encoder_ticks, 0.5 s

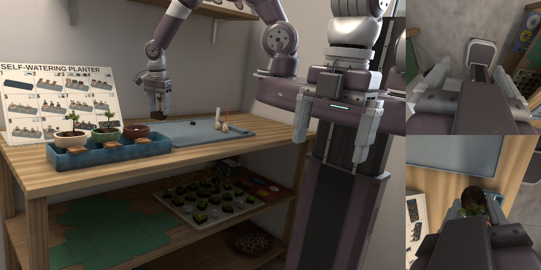R joints 61 33 39 76 -18 36 115, 227 -565 143, -18 -5 -98, -33 94 2, 53. L joints -4 6 34 108 0 32 4, 378 167 251, 0 0 -100, 0 -100 0, 94. Torso joints 845. Base. Camera 850 383 380, -65 -71 -27, -76 65 10
2737,2423,2494,2918,1844,2452,3356,53,2005,2113,2438,3275,2046,2415,2093,94,845,0,0,2048

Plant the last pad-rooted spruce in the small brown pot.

2578,2514,2429,2800,1912,2601,3663,50,2004,2111,2438,3276,2047,2414,2092,94,845,0,0,2048
